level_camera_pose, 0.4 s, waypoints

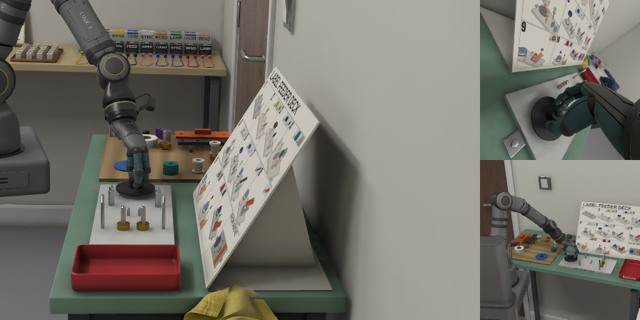R -177 500 1467, 0 100 0, 43 0 -90, 31, tips 12 17 105, 20 61 106, 6 61 105. Base. Camera 541, 1 29 96, 100 -5 0
R456625617500600500543500410031t500500500i500500500m500500500 B500500500

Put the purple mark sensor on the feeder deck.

R456613619
